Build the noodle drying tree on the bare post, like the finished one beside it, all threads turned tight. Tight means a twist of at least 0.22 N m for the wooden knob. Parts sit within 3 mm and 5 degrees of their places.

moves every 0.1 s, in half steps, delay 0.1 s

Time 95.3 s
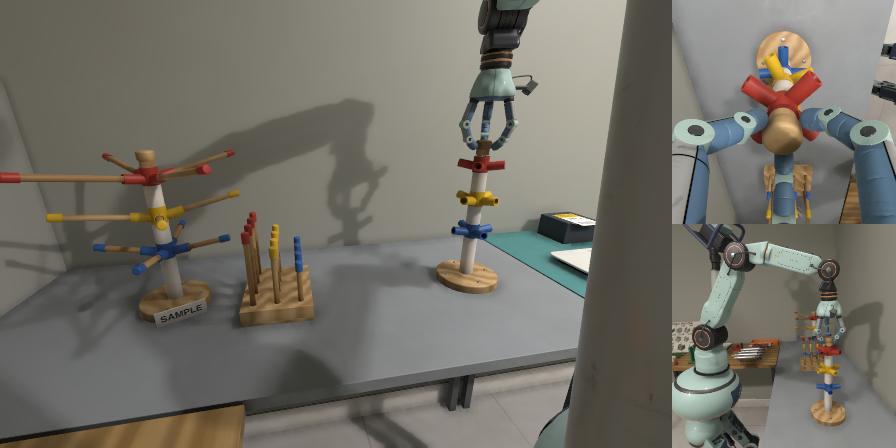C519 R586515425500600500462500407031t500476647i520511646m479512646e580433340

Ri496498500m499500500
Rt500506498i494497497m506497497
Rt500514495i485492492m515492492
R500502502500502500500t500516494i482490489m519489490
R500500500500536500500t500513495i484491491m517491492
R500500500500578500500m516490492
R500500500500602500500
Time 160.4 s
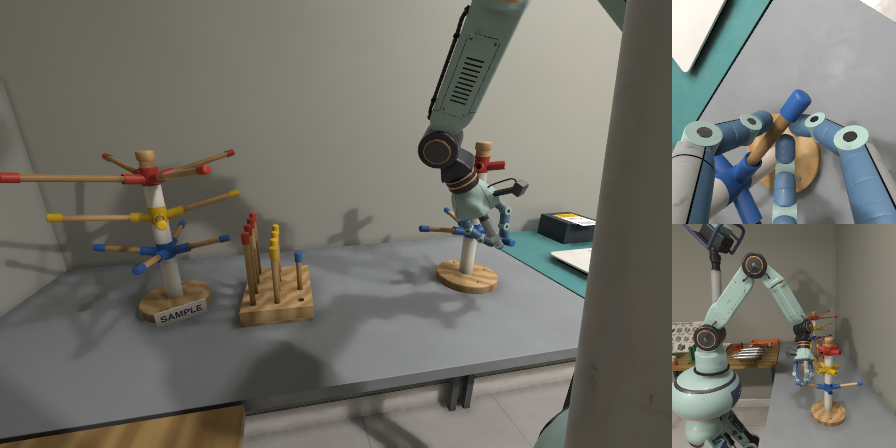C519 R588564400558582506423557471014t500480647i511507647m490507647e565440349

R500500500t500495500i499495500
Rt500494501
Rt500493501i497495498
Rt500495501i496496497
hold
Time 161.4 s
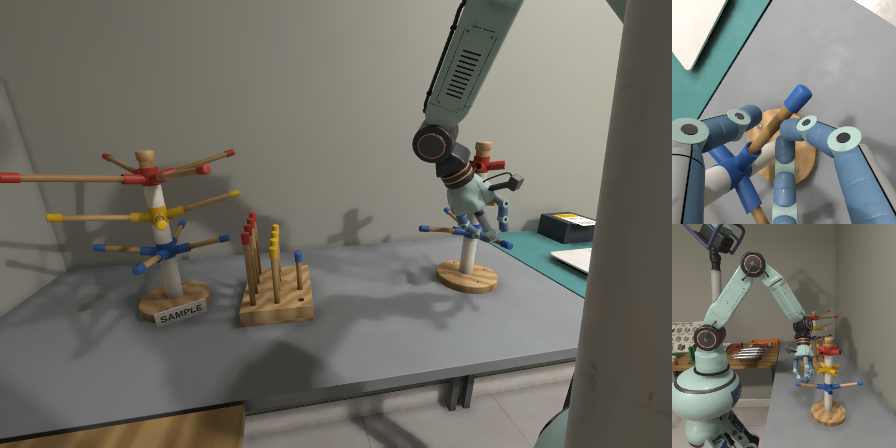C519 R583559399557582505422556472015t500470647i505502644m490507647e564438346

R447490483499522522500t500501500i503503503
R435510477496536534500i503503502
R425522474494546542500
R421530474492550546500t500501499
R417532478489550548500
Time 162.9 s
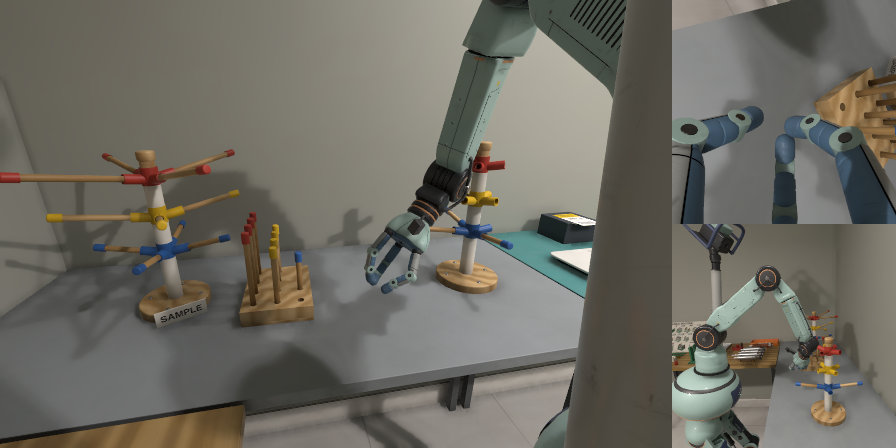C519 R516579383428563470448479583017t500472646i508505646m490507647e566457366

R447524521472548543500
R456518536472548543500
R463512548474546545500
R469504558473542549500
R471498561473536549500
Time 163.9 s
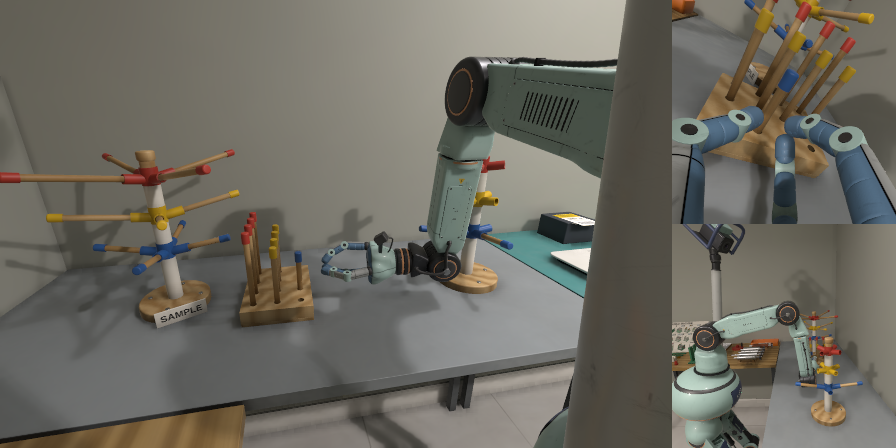C519 R494579403400504502502500600017t500472646i508505646m490507647e561491381

R492502500500502500500
hold
hold
R484502499
R468502500
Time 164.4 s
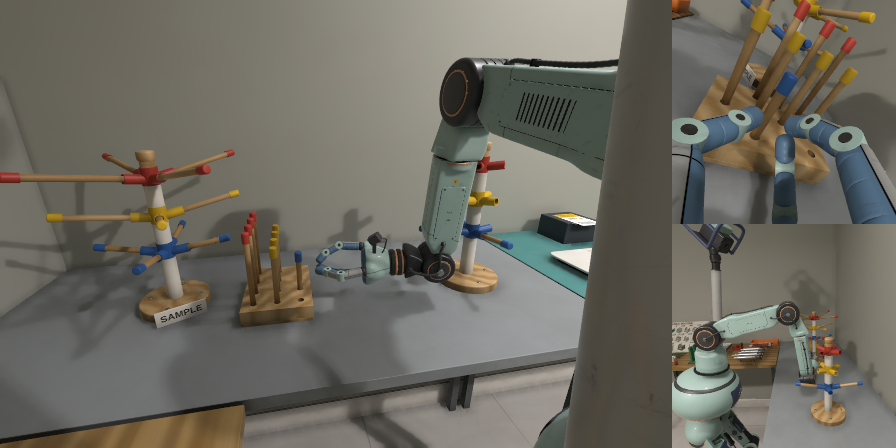C519 R491579403400503503503500600017t500472646i508505646m490507647e559492381

R458502500
R458502500498500498500
R466502500
R476502501
R488502499
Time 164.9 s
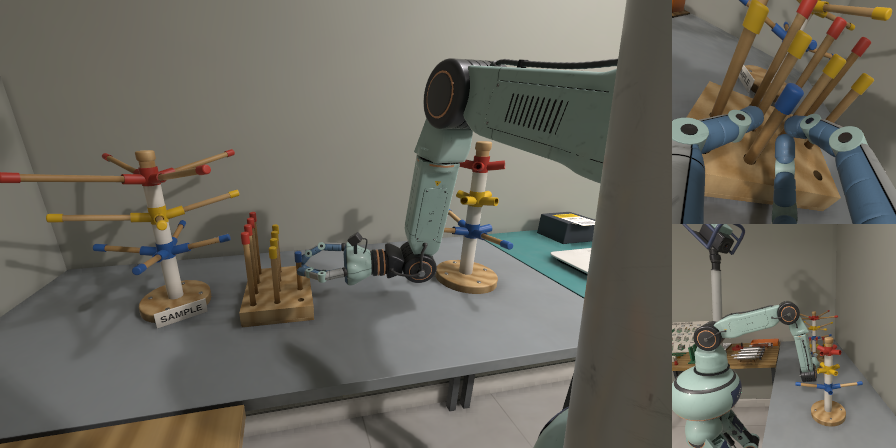C519 R482580403400504502502501600017t500472646i508505646m490507647e553492379

R496500500
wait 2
Rt500502501
hold
Rt500502501
Rt500503501
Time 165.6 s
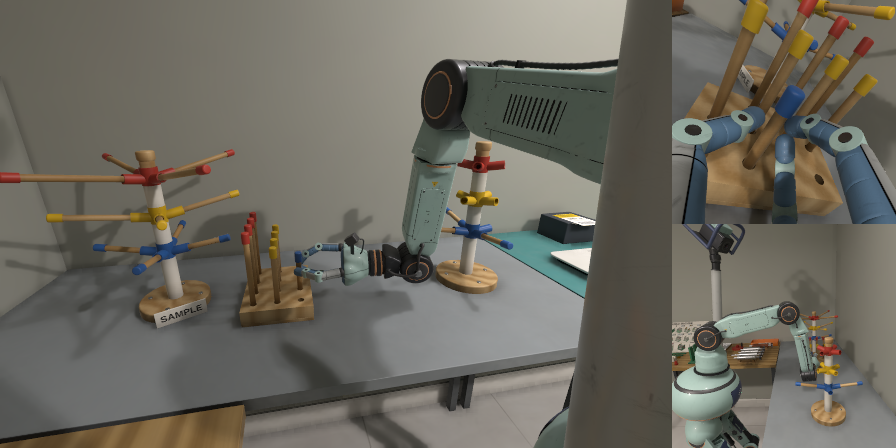C519 R482580403400504502503501600016t500474647i508505646m490507647e552492379

hold
Rt500503501
Rt500503501
Rt500504500
Rt500505499
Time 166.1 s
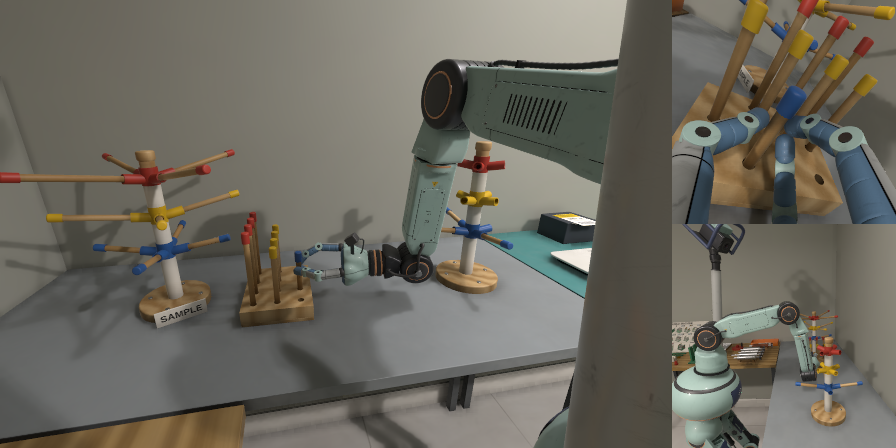C519 R482580403400504502503501600013t500479649i508505646m490507647e552492379

Rt500506499
Ri501500500
Rt500504500i502499501
Rt500505499i502497500
Rt500506498i502496500
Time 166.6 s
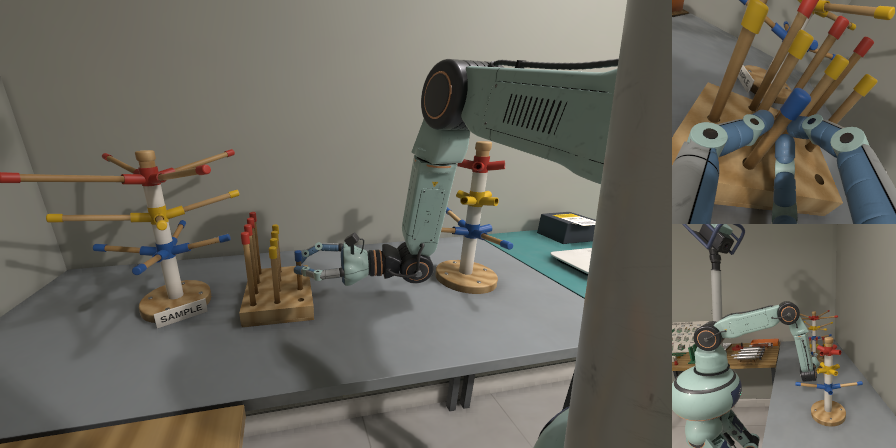C519 R482580403400504502503501600012t500482649i509507647m490507647e552492379

R500496500t500508498i501495500
R500478498t500509496i500495499
R500458498
R502446498
R506440500498504502500t500506498i500496499
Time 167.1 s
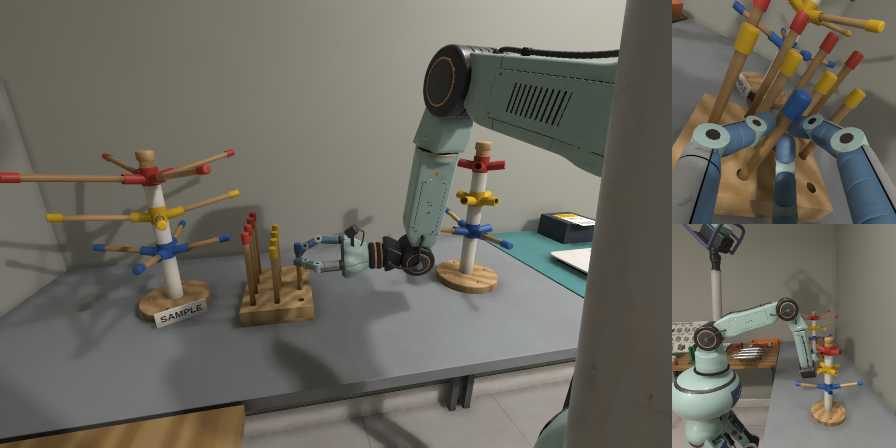C519 R482572402400505503503501600011t500484648i509507647m490508647e553485377

R521428513494514506500t500508497m499498500
R539416528487524509500
R554410545483534511500t500509496
R565410560483540511500t500510496
R571416566483542509500t500510495
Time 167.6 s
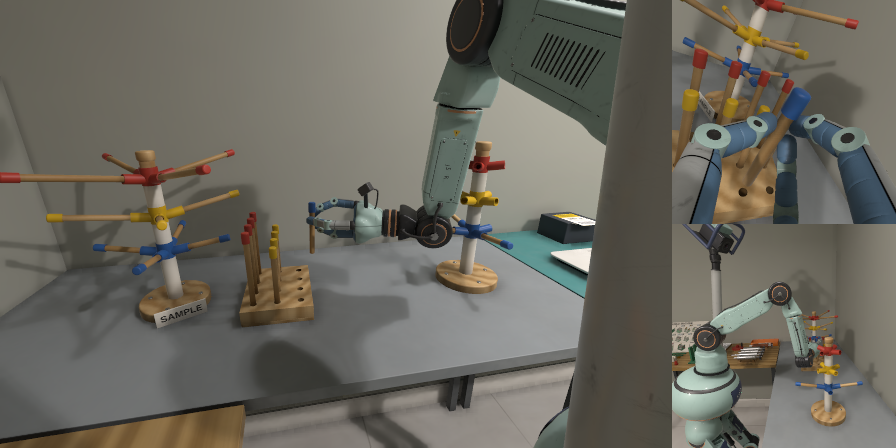C519 R493549413404499528527513595011t500485648i509508648m490509647e560466370

R576422570483542509500
R580426572483542509500
R580430572483540509500
R582432570486540507500
R586432571486540507500
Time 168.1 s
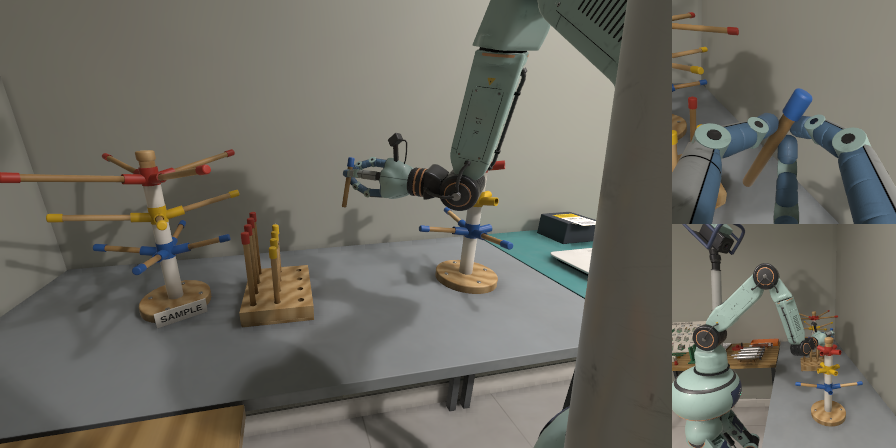C519 R516529433421499562559530575011t500486647i509509648m490510647e570449359

R589432565484538507500
R591430563483536509500
R593432557485534509500
R597434553484534507500
R604438546482536507500
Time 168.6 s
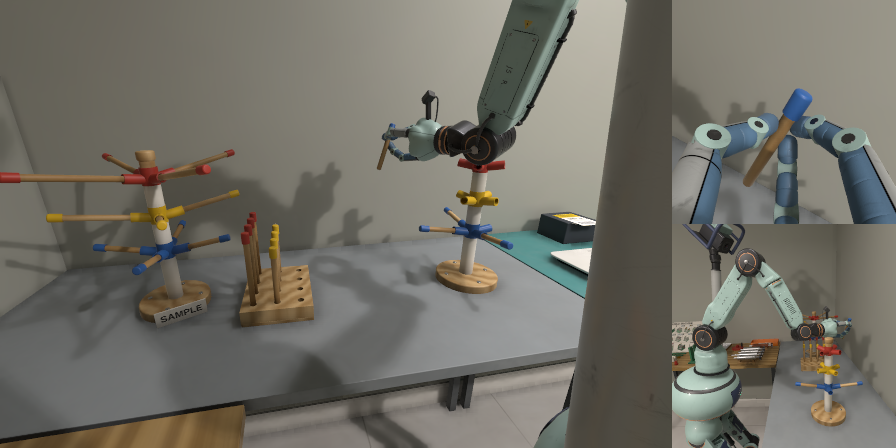C519 R542510450446505584576545547011t500486647i509509648m490510647e576437346

R608442536481534509500
R615454526481532509500
R623466519479534509500
R628484509477534509500
R626502499476532509500
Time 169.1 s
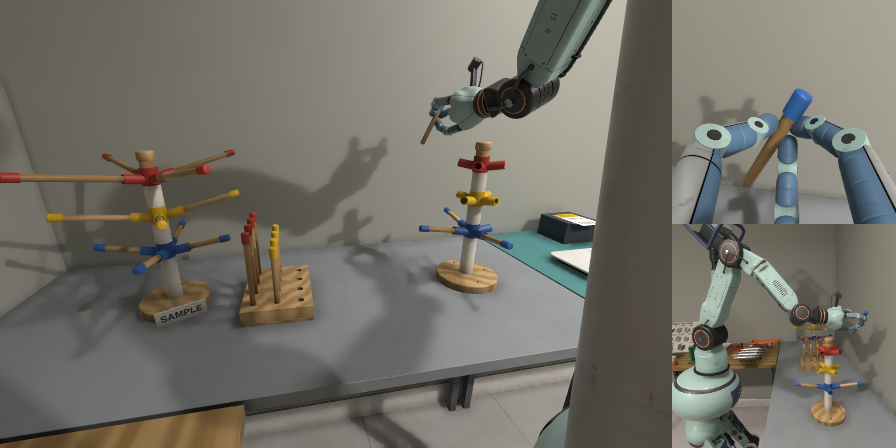C519 R579500457475521595581558508011t500486647i509509648m490510647e582429334

R625526489473530513500
R617546480473528515500
R610566472473526517500
R598578467475526519500
R586588463475524521500
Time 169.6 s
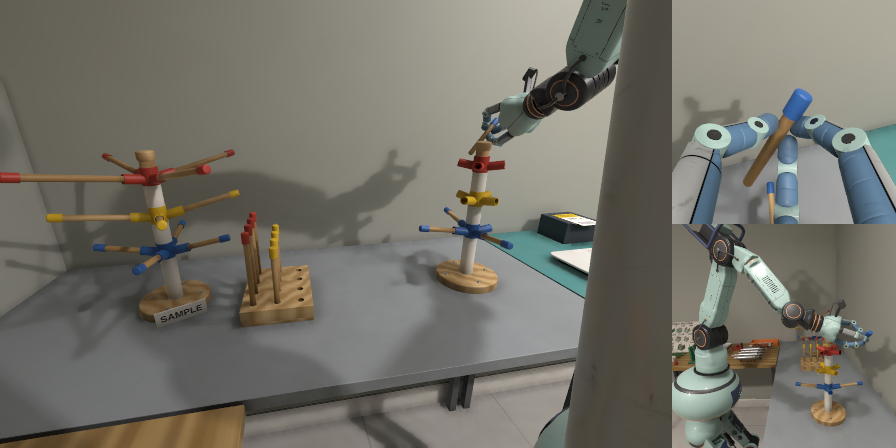C519 R607514451492539592570568477011t500486647i509509648m490510647e588430334

R576596458475524523500
R564600455475524527500
R555610451474524529500
R541614448476522531500
R529614449478522533500
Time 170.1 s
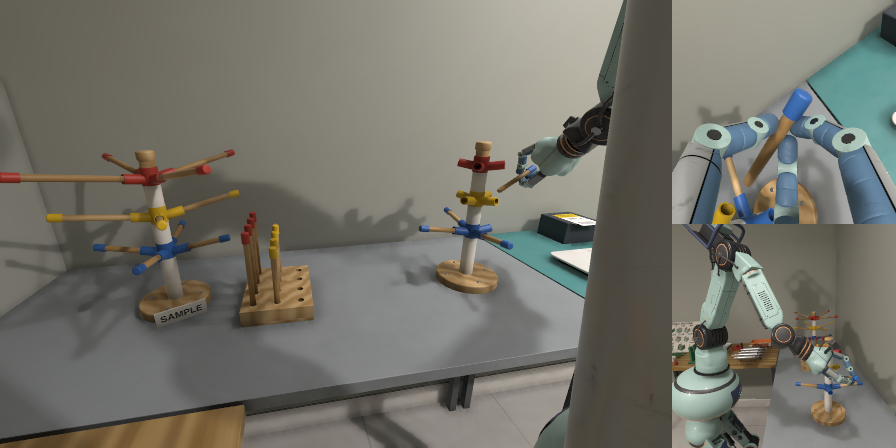C519 R624543437498558581543574448011t500486647i509509648m490510647e598436342

R510598456482520529500
R496584464485516523500
R479556477491510514500
R471530488
R480512495
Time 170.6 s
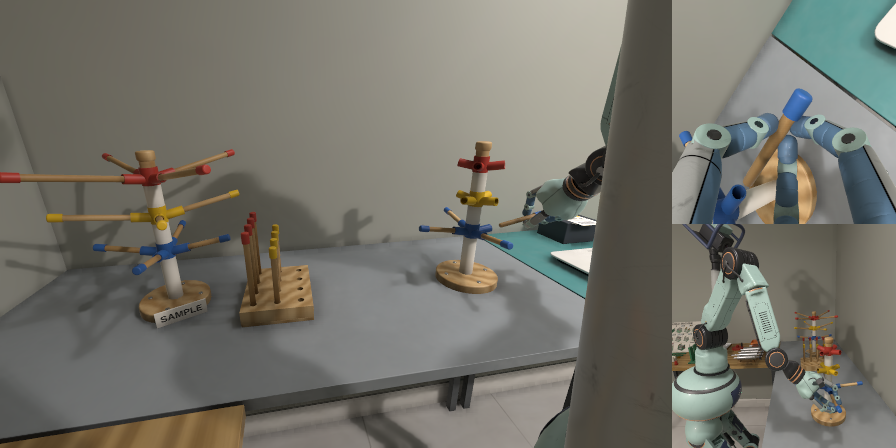C519 R622563429497566575523574436011t500486647i509509648m490510647e602443350

R492504498498500500500
hold
hold
R492498500500504502500
R486498499502506504500
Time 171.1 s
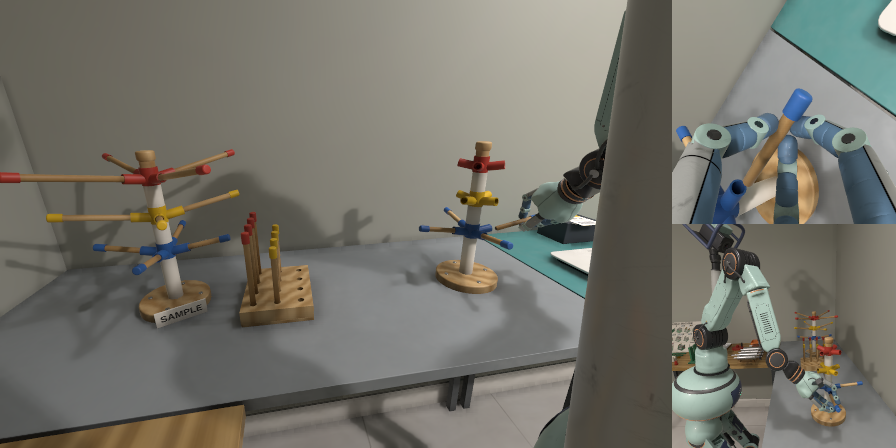C519 R621563428497567575521573435011t500486647i509509648m490510647e601443350

R484498499502504502500
R486500499500502500500
R486502499
R484504497
R478504497
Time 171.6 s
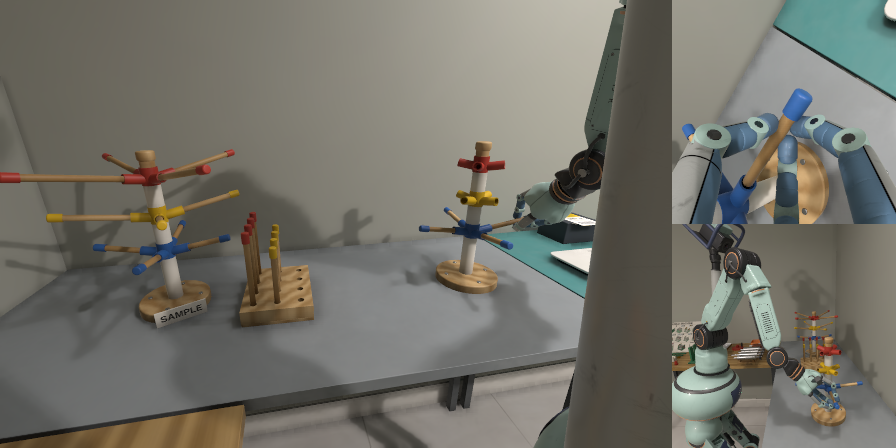C519 R616563428498566575519574435011t500486647i509509648m490510647e598442350

R472504497
R472504495
R476504495
R486504497
hold
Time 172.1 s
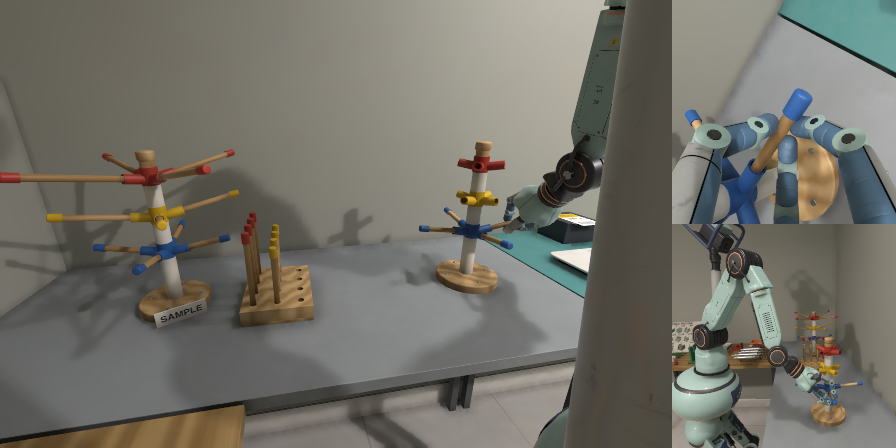C519 R610564427498566575519574435011t500486647i510509648m490510647e595442351

hold
hold
Rt500497499i501497499m501494499
hold
Rt500497499
Rt500497500m501494500
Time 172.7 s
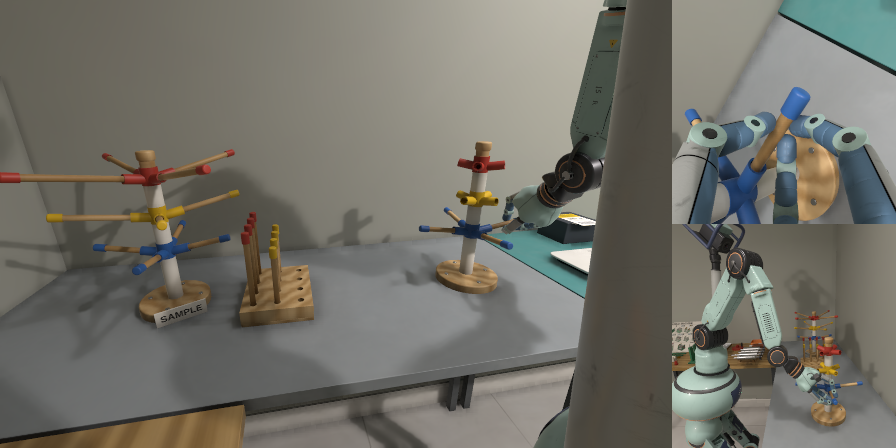C519 R610565427498566575519574435012t500482647i510507647m491507647e596442351

Rt500497500
Rt500497499m501494499
Rt500497499m502494498
Rt500496500m500495498
Rt500494501
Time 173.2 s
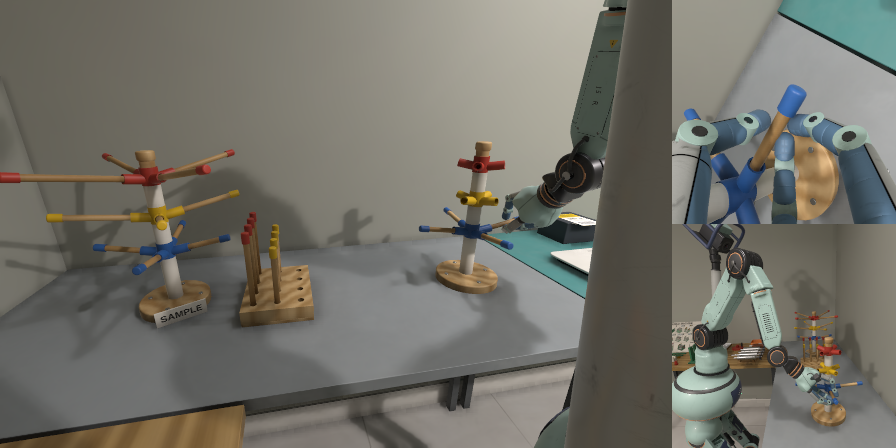C519 R610565427498566575519574435014t500477646i510506647m491506648e596442351

Rt500495501m499496499
Rm499496499
Rt500498500m500495498
R498498498m501494497
R499490486m502493497
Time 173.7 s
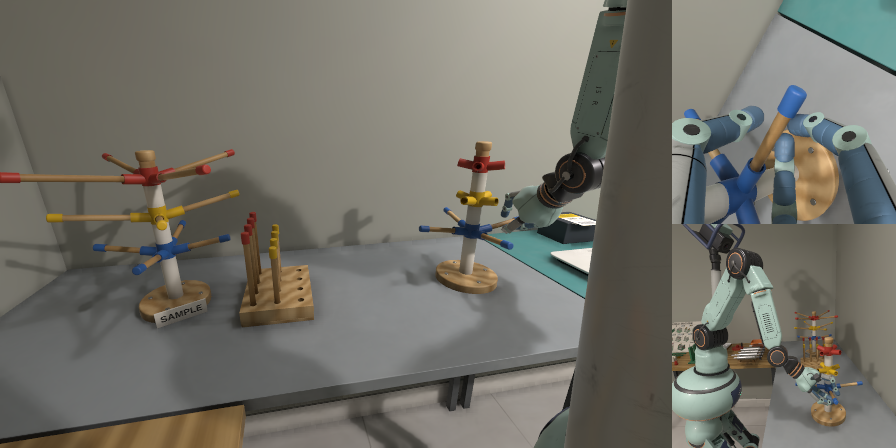C519 R610565427498566575519574435019t500472647i510506647m490506647e596442351

R499480472m503492497
R500468462502500500500
R502454462506498498500m502499500
R506426470516492493500m500504502
R509400480527486489500m499505502
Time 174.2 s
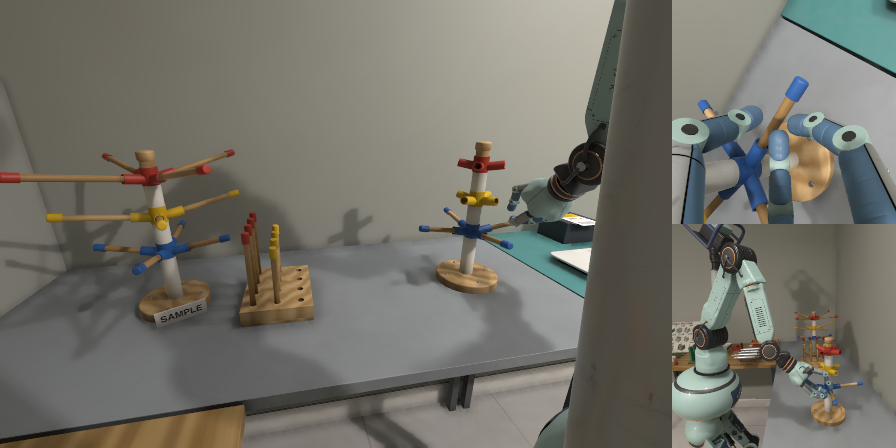C519 R611555419498563577521576439016t500471647i511506647m493500645e594434340

R503382490535478486500
R494378496539474482500m499502501
R480378497541470480500
R466382494543464478500m499501500
R448396491543458476500
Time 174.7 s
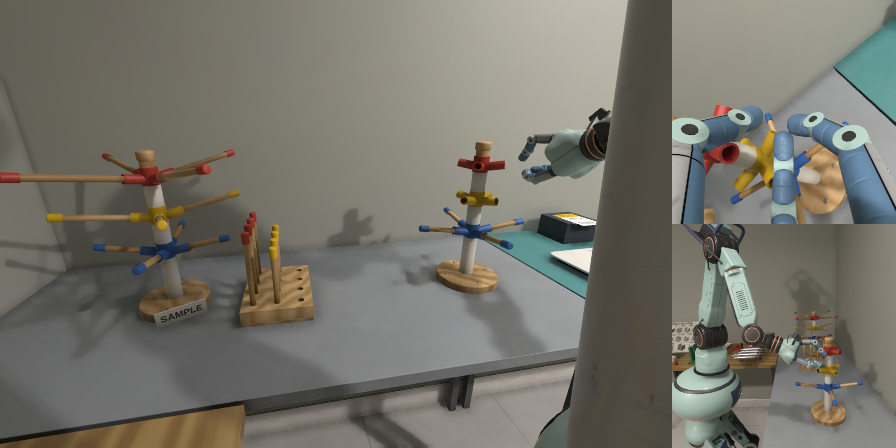C519 R608522417486535593545586475017t500471647i511506647m492504647e589425322

R431412488543454476500
R411438487541450478500
R397466484539448478500
R387498486535448480500
R381524486531450484500
